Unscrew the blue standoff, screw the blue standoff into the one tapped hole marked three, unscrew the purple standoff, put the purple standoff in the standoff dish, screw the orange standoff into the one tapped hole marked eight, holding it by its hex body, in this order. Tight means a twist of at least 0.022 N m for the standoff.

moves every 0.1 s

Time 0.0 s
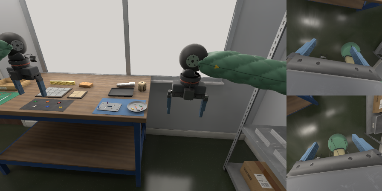C529 R539584366500600500598500482110e654548315 L374579395500600500598500481110e315546285

R501499499 L501498499500500500460
L509501508501504498460
L522505522502510496460
L533509534503515493460
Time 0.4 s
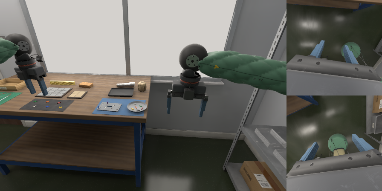C529 R539584367500600500598500482110e654548316 L380581402504600502596496472051e317544289

L539511540505517492460e520477537
R501499498 L540511542506518492477
L541510543507519492500
L540512542507519492500
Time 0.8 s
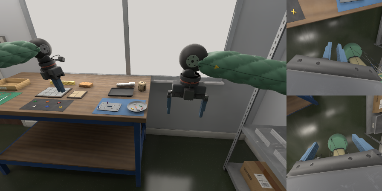C529 R539584366500600500598500482110e653548315 L396586420517598506584489447018e324536303

L541513543508519492500e528489542
L539517541509518492500
L538522539509518492500
L535531536510518492500
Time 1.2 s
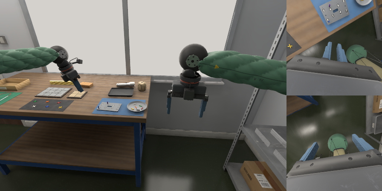C529 R539584366500600500598500482110e653548315 L412595438530595511565488425018e334534318

R500498499 L531537533511517493500e523515533
L527542528511517493500e522518531
L525545525511517493500e520524528
L521541520511514494500e518527526
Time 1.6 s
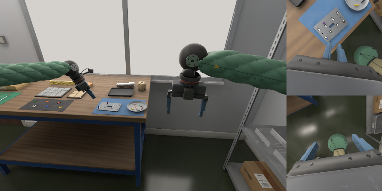C529 R539584366500600500598500482110e653547315 L423614450543589515543495410018e341541329

L516534516509511496500e516523521
L510519509506507497500
L504507503
hold
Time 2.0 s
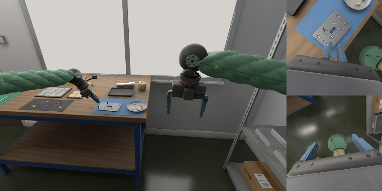C529 R539585366500600500598500482110e653547315 L426622454547586517536499407018e344547332

hold
hold
hold
L501498498
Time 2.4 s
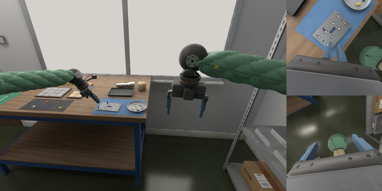C529 R539584366500600500598500482110e653548315 L426622454547586518536500407018e344548333

L501497497
L501496498
hold
hold
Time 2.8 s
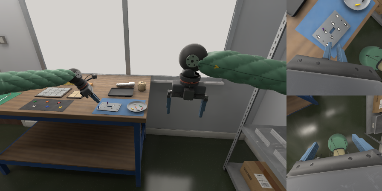C529 R539584366500600500598500482110e653548315 L426622454547586518536500407018e344547333

hold
L499506501
L496515503
L495521504
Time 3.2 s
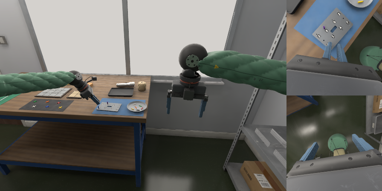C529 R539584366500600500598500482110e653548315 L425626455547586517536499407018e344549333

L495522504e511511512
L498518502
L500512500
L501505499
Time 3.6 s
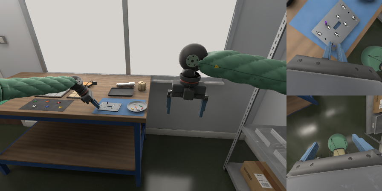C529 R539584366500600500598500482110e653547315 L424634456547586517536499407018e345552335

hold
hold
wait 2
L501498499501500500482
hold
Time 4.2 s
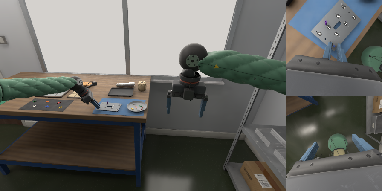C529 R539584366500600500598500482110e653547315 L424634456547586518536500407007e345552335

hold
hold
L500497498500498501500
L500497499500486501500
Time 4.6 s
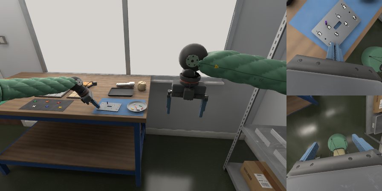C529 R539584366500600500598500482110e653547315 L424634456546587520539500408004e345552335

L500497499500473500500e501488500
L500497499500467500500
L500498499500467500500
L501498499500468500500
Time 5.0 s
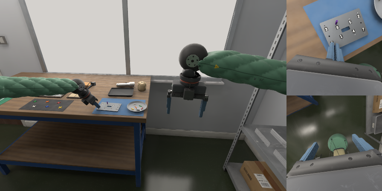C529 R539584366500600500598500482110e653547315 L424634457532587538576500435004e344545332

L501498499500469500500e510489508
L501498499500470500500e508504509
L500498499500468500500e505518508
L499498499500464500500e507525511
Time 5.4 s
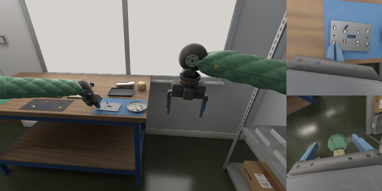C529 R539584366500600500598500482110e653547315 L423634457512587548597500476004e344544333

L499498499500463500500
L501498498500460500500
L501498498501457500500e531498528
L501497499500451500500
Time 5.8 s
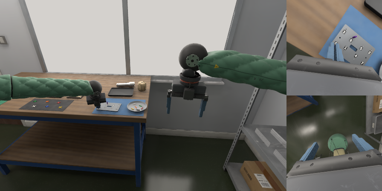C529 R539584366500600500598500482110e653547315 L423634457486587548596500529004e351547339

L500497499500447500500e545502537
L500498498500443500500e550502538
L500498497500441501500
L501498496500441500500e552512534
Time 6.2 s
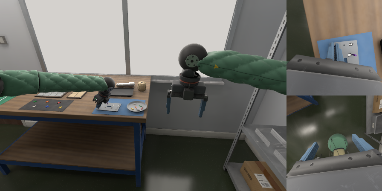C529 R539584366500600500598500482110e652547315 L422634456453586518535500594004e367547352

L501497496500440500500e551515531
L502497496500440500500e547521527
L502498496500440500500e543524523
L502498497500445500500e536524517
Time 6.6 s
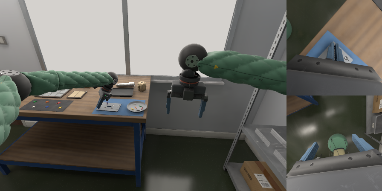C529 R539585365500600500598500481110e652547315 L422635455456587475450500587004e382553361

L501497498500465500500
L501497498
hold
L501497498500500500500
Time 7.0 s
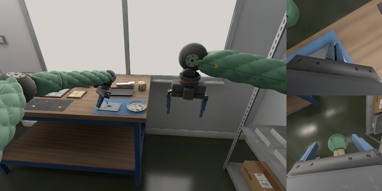C529 R539584365500600500598500482110e653547315 L422634455462587467434500575004e386555363

hold
hold
L501499499500500500510
L501498499500500500509
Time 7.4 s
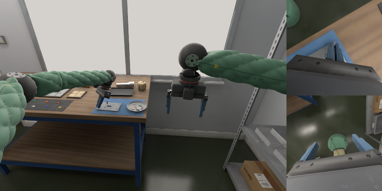C529 R539584365500600500598500482110e652547315 L422634455463587466433500575006e386556363

hold
hold
L501498498500504500500
L500498499500524500500
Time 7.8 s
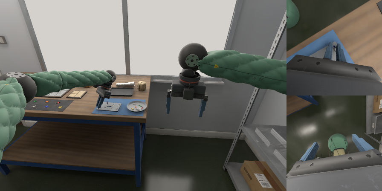C529 R539584365500600500598500482110e652547315 L422634455461587469438500579013e386555363

L499498500500546500500e492491496
L499497499500557500500e483484491
L500497500500558500500
L500498500500559500500e471492483
